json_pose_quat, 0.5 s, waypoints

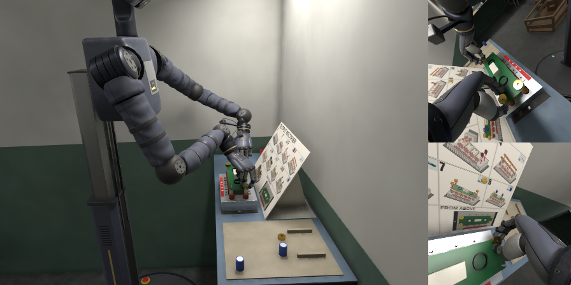R 452 -31 956, 0 0 -100, 77 -64 0, 16, tips 15 31 124, 26 61 125, 6 63 125, -10 43 56, -22 42 51. L 446 184 959, 0 0 -100, 12 99 0, 30, tips 15 -25 124, 23 -69 125, 7 -69 125, -10 -40 66, -21 -39 60. Base. Camera 369 -1039 1475, -3 95 -32, 100 2 -4
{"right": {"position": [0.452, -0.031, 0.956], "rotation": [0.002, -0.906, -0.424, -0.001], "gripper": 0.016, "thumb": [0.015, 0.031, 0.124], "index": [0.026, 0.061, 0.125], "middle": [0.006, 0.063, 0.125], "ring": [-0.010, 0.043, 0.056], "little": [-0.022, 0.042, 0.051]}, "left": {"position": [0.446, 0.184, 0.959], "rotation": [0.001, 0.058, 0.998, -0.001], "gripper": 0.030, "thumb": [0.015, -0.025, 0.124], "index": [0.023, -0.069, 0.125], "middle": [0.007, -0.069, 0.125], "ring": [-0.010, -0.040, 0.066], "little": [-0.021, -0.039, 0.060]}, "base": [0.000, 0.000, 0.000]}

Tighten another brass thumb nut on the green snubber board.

{"right": {"position": [0.452, -0.032, 0.956], "rotation": [0.001, -0.916, -0.400, 0.000], "gripper": 0.000, "thumb": [0.018, 0.056, 0.115], "index": [0.022, 0.046, 0.121], "middle": [0.006, 0.049, 0.120], "ring": [-0.011, 0.043, 0.056], "little": [-0.021, 0.041, 0.051]}, "left": {"position": [0.446, 0.183, 0.959], "thumb": [0.016, -0.024, 0.124], "middle": [0.007, -0.070, 0.125], "ring": [-0.010, -0.040, 0.065], "little": [-0.021, -0.040, 0.059]}}
